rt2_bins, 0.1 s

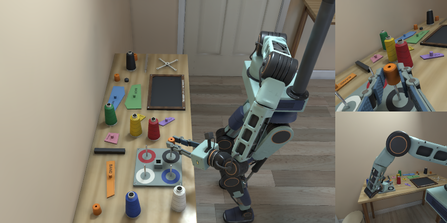R 424 317 107, 74 -62 -27, -65 -76 -1, 29. Base. Camera 446 1174 1057, 1 -74 -67, -100 -1 1

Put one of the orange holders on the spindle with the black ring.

0 128 128 122 128 128 128 255 128 128 128
